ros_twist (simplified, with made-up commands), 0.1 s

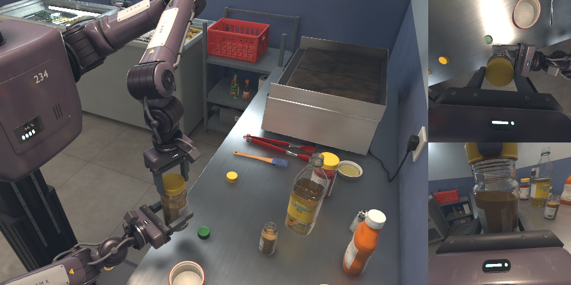R 405 115 1008, 40 92 0, 92 -40 -1, 68. L 401 99 1116, 0 2 -100, -42 -91 -2, 63. Camera 725 -379 1693, -32 72 -62, 91 41 1

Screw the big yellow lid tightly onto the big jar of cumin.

right_twist: {linear: {x: 0.000, y: 0.000, z: 0.000}, angular: {x: 0.00, y: 0.00, z: 0.00}}
right_gripper: {position: 0.058}
left_twist: {linear: {x: -0.007, y: -0.011, z: 0.030}, angular: {x: 0.39, y: -0.21, z: 0.00}}
left_gripper: {position: 0.059}
